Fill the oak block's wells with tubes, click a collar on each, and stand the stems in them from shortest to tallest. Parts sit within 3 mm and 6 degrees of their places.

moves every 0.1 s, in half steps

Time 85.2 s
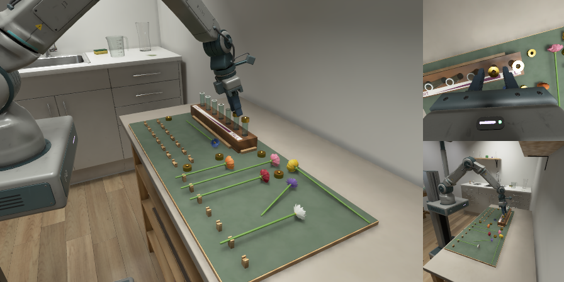C526 R521581478526596507529499404041e456471425

R510450453502492502500
R525460421500486502500
R540486393500482500500
R547514381500478500500
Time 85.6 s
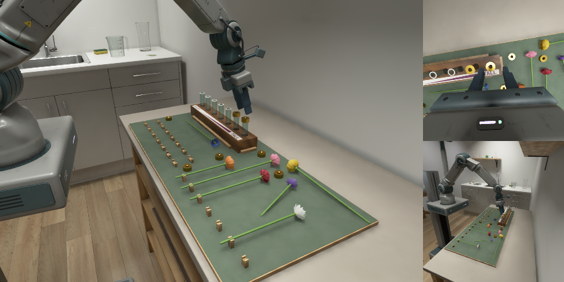C526 R528575460525596511539500408041e456466412

R551530378500474500500
R551540380500474500500
R552548384500474500500e541548401
R549556391500476500500e540558405
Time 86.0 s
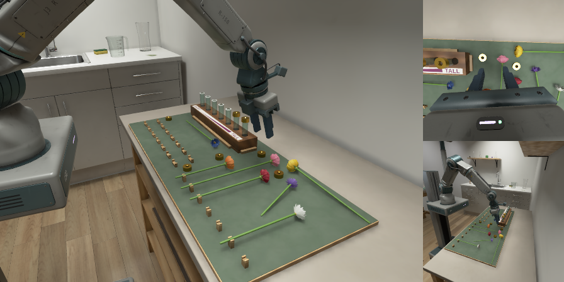C526 R539584434522596516556500417041e464472391

R547566397500478500500
R538564422500484500500
R524552454500490500500
R512532479
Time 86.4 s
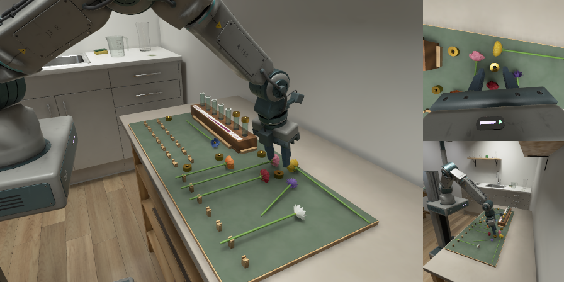C526 R545596420520596518565501424041e471485377

hold
R500502500
hold
hold
hold
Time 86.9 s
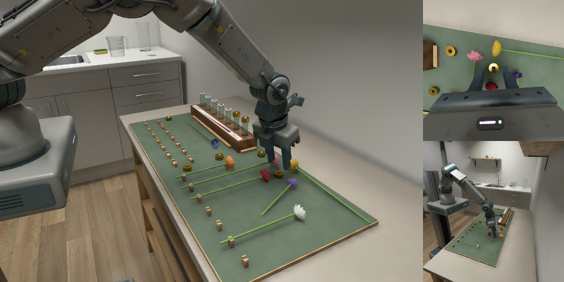C526 R546597420520596518565501424041e472486377

hold
hold
R498498500
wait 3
R502516502
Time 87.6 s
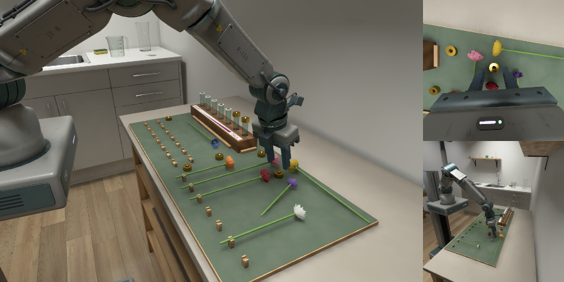C526 R545597420520596518565501424041e471486377

R505532503500498500500
R505538503
R503532503
R501522504
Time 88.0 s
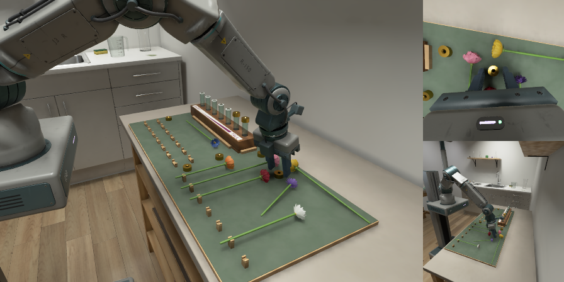C526 R546604420520596518565501424041e474491378

R502514502
R502508500
hold
hold
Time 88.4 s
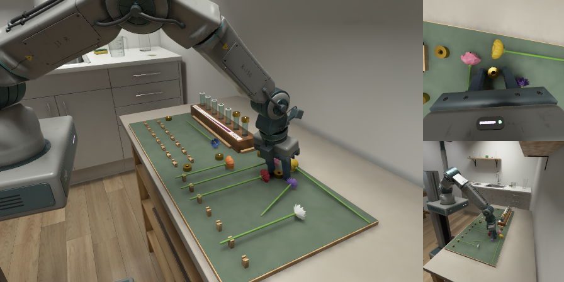C526 R547606421520596518565501424041e475492378

hold
R500500500500500500460
hold
hold
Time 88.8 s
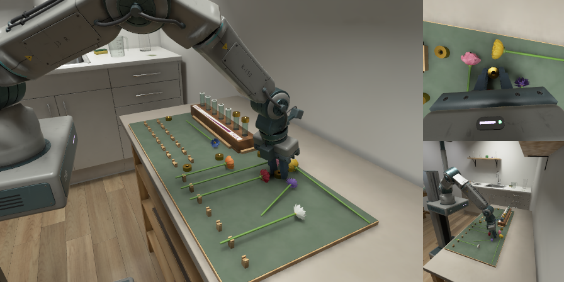C526 R547606421520596518565501424025e475492379

hold
R500492500
R498478500500502500500
R492458512500504500500
R485436532500506500500
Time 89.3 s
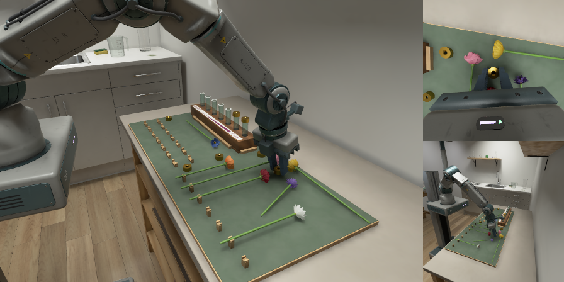C526 R546602421521596518564501423025e473489379

R475424561502508502500
R464424586505512503500
R455432602505514505500e471448554
R451442611505516505500e472454559
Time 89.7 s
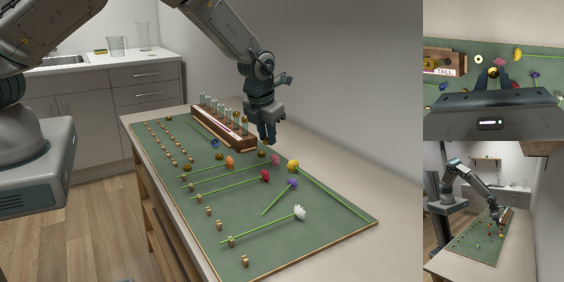C526 R539586438520596519558504418025e467476389

R450450614505518503500e472460568
R448458616507518503500e471466572
R446464618507516503500e471476572
R446470618507516505500e473482574
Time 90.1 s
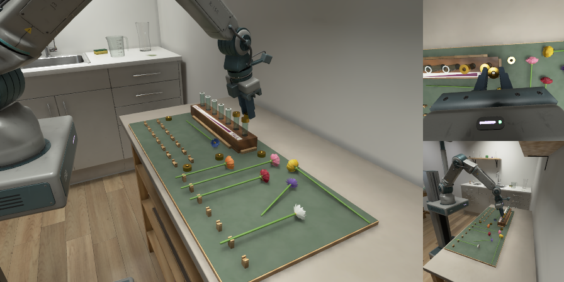C526 R528576463521596520546508412025e461469404

R448482616505516505500e476492577
R451494613505514503500e478500577
R459508593504510501500e486510565
R474520559e495514544
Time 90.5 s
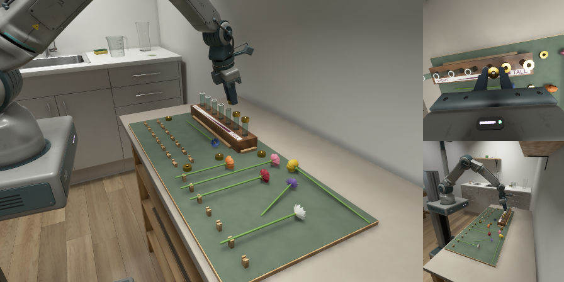C526 R518574485520596521537512408025e456469420

R490520527502502500500e501512524
R496510509e502506508
hold
hold
